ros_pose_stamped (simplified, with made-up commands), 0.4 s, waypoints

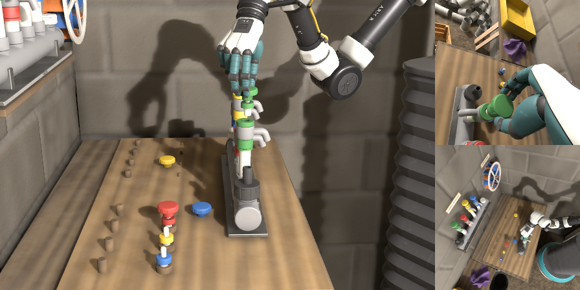R 489 -242 293, 0 0 -100, 86 51 0, 35, tips 14 20 124, 24 70 126, 6 70 125, -10 43 56, -22 41 51. Base. Camera 1171 615 552, -55 -77 -33, -81 58 0
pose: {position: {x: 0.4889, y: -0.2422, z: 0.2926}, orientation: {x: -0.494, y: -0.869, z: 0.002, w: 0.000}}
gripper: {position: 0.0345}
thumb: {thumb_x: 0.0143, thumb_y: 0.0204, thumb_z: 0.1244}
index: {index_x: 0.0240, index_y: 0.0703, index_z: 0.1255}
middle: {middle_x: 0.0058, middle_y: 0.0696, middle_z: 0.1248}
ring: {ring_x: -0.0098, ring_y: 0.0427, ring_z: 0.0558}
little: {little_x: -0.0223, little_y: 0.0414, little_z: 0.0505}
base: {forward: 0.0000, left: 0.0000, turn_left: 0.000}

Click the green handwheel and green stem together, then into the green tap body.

pose: {position: {x: 0.4899, y: -0.2409, z: 0.2923}, orientation: {x: -0.494, y: -0.869, z: 0.001, w: 0.001}}
gripper: {position: 0.0192}
thumb: {thumb_x: 0.0158, thumb_y: 0.0398, thumb_z: 0.1202}
index: {index_x: 0.0226, index_y: 0.0598, index_z: 0.1229}
middle: {middle_x: 0.0058, middle_y: 0.0617, middle_z: 0.1220}
ring: {ring_x: -0.0102, ring_y: 0.0424, ring_z: 0.0561}
little: {little_x: -0.0213, little_y: 0.0410, little_z: 0.0510}
base: {forward: 0.0001, left: -0.0001, turn_left: 0.000}
